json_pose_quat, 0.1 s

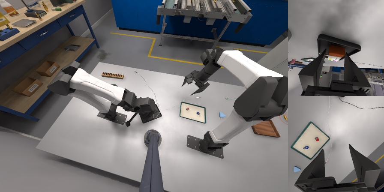R 329 -131 138, -6 21 -97, 55 82 15, 75. L 138 81 22, 41 -39 -82, 68 73 0, 57. Camera -94 21 631, 50 16 -85, 31 -95 0
{"right": {"position": [0.329, -0.131, 0.138], "rotation": [0.062, -0.281, -0.953, -0.094], "gripper": 0.075}, "left": {"position": [0.138, 0.081, 0.022], "rotation": [0.276, 0.350, 0.889, -0.111], "gripper": 0.057}}

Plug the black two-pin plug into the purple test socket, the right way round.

{"right": {"position": [0.329, -0.131, 0.137]}, "left": {"position": [0.138, 0.083, 0.022], "rotation": [0.274, 0.350, 0.889, -0.108]}}
